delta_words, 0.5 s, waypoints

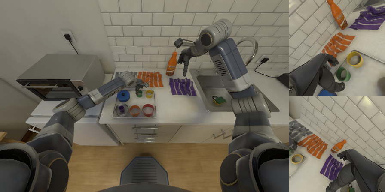R 214 330 467, 0 100 0, 0 0 100, 96, tips 15 -12 123, 21 106 124, 4 106 125, -13 107 122, -28 104 102. L -40 562 500, 0 100 0, -35 0 -94, 64, tips 15 -8 124, 24 -86 126, 7 -87 125, -10 -40 66, -21 -39 60. Base. Head 0 52. Camera 1540, 0 78 62, 100 0 0

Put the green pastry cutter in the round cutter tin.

R right 0 L left 1 down 28 open 1t500500500i500500500m500500500r500500499l500500500 B500500500
